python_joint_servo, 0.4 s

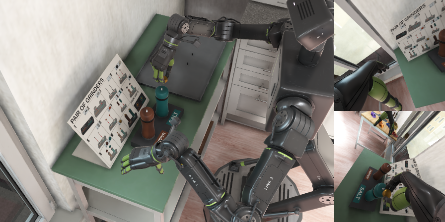R joints 61 24 -44 96 70 -87 -11, 507 -50 1019, 1 -1 -100, 42 91 -1, 19, tips 15 30 124, 23 64 125, 6 64 125, -10 43 56, -22 42 51. L joints 32 59 -9 114 56 -90 25, 475 369 1025, 0 0 -100, -100 0 0, 96, tips 15 12 123, 21 -106 124, 4 -106 125, -13 -107 122, -28 -104 102. Torso joints 437. Base. Camera 260 935 2085, 15 -60 -78, -97 -23 0
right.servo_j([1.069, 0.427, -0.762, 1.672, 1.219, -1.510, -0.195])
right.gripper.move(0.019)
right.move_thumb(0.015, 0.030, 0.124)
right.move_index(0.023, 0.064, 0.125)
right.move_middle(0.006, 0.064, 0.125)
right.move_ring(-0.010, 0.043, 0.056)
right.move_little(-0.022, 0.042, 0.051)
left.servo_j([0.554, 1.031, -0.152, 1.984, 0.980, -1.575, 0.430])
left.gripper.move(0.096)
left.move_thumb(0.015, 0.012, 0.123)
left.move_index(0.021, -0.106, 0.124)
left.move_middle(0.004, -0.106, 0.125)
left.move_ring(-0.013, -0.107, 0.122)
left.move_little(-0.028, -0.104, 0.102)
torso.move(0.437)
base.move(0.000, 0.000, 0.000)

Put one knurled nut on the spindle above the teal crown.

right.servo_j([1.090, 0.369, -0.788, 1.620, 1.195, -1.498, -0.195])
right.gripper.move(0.004)
right.move_thumb(0.017, 0.043, 0.120)
right.move_index(0.023, 0.059, 0.123)
right.move_middle(0.006, 0.058, 0.122)
right.move_little(-0.021, 0.042, 0.051)
